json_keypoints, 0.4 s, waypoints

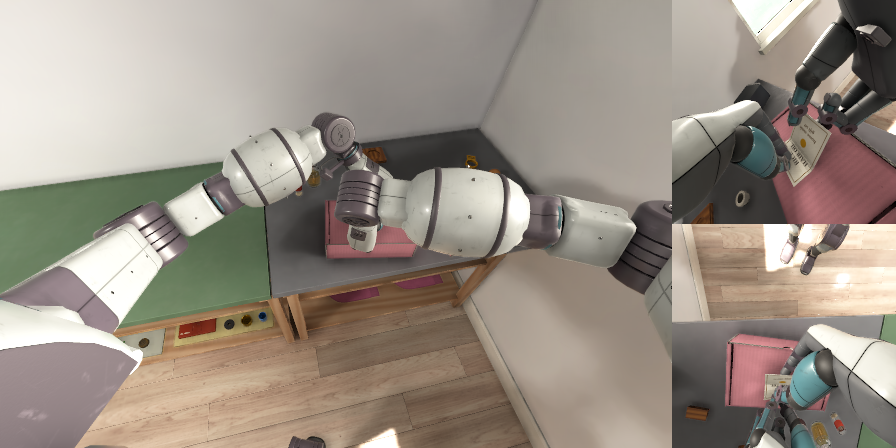R 587 36 126, 86 -10 -49, -48 15 -87, 6, tips 22 40 153, 23 80 156, 8 54 93. L 659 56 93, 4 3 -100, -10 99 3, 0, tips 18 -50 153, 26 -62 154, 9 -56 79. Base. Camera 112 18 711, 59 15 -79, 25 -97 0
{"right": {"points": [483.5, 48.3, 184.9, 593.3, 34.0, 136.9, 580.8, 38.0, 114.4], "thumb": [21.6, 40.4, 153.5], "index": [23.0, 79.9, 155.5], "middle": [8.1, 53.8, 93.0]}, "left": {"points": [654.2, 52.2, 213.0, 657.7, 66.3, 93.4, 659.8, 46.4, 92.8], "thumb": [18.1, -49.8, 153.0], "index": [26.3, -61.6, 154.2], "middle": [8.6, -56.2, 78.8]}, "base": [0.0, 0.0, 0.000]}

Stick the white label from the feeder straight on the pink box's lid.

{"right": {"points": [479.7, 47.2, 185.1, 588.6, 33.3, 135.5, 577.7, 36.7, 115.8], "thumb": [21.5, 40.2, 153.5], "index": [23.5, 74.5, 154.6], "middle": [8.0, 53.9, 93.3]}, "left": {"points": [655.0, 52.7, 203.2, 658.7, 67.6, 83.8, 660.6, 47.4, 83.0], "thumb": [22.7, -66.9, 147.5], "index": [28.2, -49.0, 149.1], "middle": [8.6, -55.3, 79.4]}, "base": [0.0, 0.2, 0.001]}
